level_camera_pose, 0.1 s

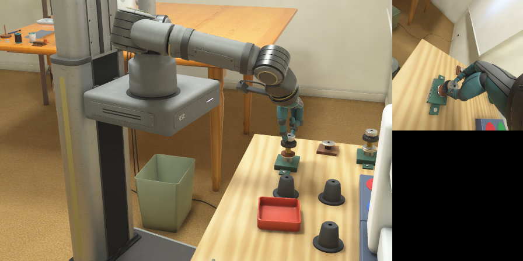R 210 465 1099, 1 100 0, 65 0 76, 11, tips 13 23 104, 13 56 106, 5 36 60. Base. Camera 544, 0 38 92, 100 0 0
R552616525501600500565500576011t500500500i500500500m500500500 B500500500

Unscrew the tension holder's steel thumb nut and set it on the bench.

R552616525500600500548500588000t501515496i503482494m500500498
